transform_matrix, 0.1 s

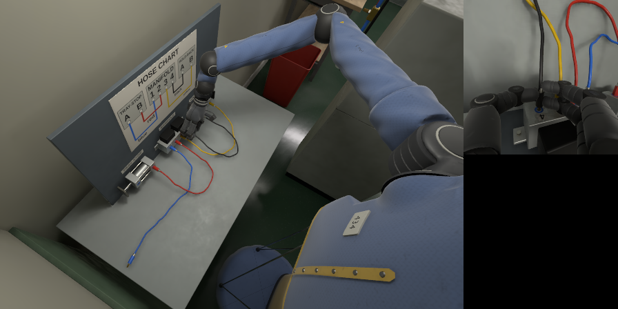R 741 -310 70, 2 34 -94, -1 94 34, 4, tips 0 -15 158, 15 10 161, -15 14 160. Base. Camera 383 207 1011, 13 -49 -86, -86 -49 15
matrix: -1.000 -0.006 0.016 0.741 0.000 0.942 0.337 -0.310 -0.017 0.337 -0.941 0.070; gripper: 0.004; thumb: 0.000 -0.015 0.158; index: 0.015 0.010 0.161; middle: -0.015 0.014 0.160
base: 0.000 0.000 0.000

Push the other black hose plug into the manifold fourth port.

matrix: -1.000 -0.006 0.017 0.748 0.000 0.942 0.337 -0.310 -0.018 0.337 -0.941 0.070; gripper: 0.000; thumb: 0.000 0.002 0.148; index: 0.015 -0.005 0.151; middle: -0.015 -0.001 0.152
